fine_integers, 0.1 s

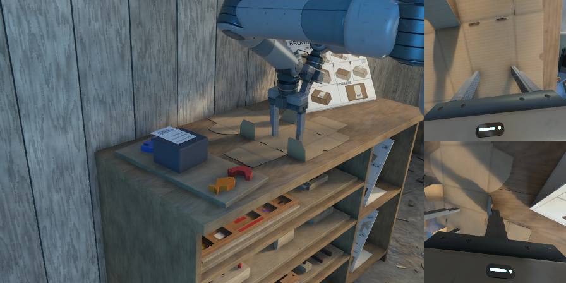R 724 -165 45, -6 36 -93, 15 -92 -37, 0. L 603 1 16, 2 -13 -99, -99 -17 0, 91. Base. Camera -346 960 583, 75 -52 -41, -56 -83 3
72392,-16523,4480,-27578,-2254,416,0,60347,65,1607,23315,-19730,1501,9128,0,0,0

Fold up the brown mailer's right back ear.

71881,-12975,5275,-27885,-2278,395,0,60311,25,615,23248,-19661,1567,9161,-2,21,-5
